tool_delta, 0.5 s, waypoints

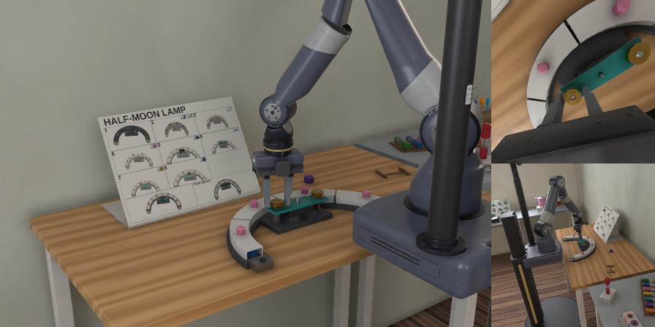R 67 542 1315, -1 100 1, 97 0 25, 38. Base. Camera 612, 0 32 95, 100 1 0

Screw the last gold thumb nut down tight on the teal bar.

R500500499500500375500 B500500500
